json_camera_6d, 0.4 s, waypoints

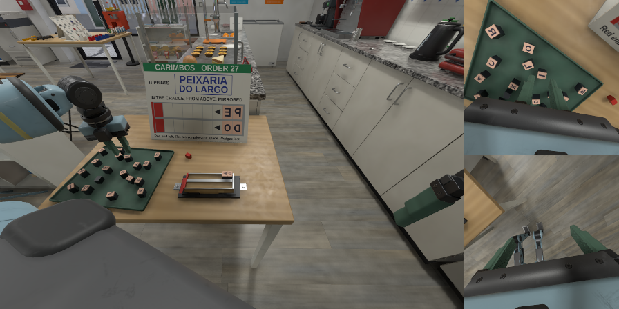R 308 109 210, 0 71 71, 91 29 -29, 110. L -389 -15 548, 0 70 72, 97 -18 17, 29. Base. Camera 440, 0 -70 -71
{"right": {"position": [0.308, 0.109, 0.210], "rotation": [0.407, -0.647, 0.644, 0.913, 0.287, -0.288], "gripper": 0.110}, "left": {"position": [-0.389, -0.015, 0.548], "rotation": [-0.252, -0.693, 0.676, 0.968, -0.183, 0.174], "gripper": 0.029}, "base": [0.000, 0.000, 0.000]}

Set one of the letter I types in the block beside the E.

{"right": {"position": [0.308, 0.109, 0.210], "rotation": [0.407, -0.647, 0.644, 0.913, 0.287, -0.288], "gripper": 0.110}, "left": {"position": [-0.389, 0.007, 0.571], "rotation": [-0.251, -0.694, 0.675, 0.968, -0.182, 0.173], "gripper": 0.029}, "base": [0.000, 0.000, 0.000]}
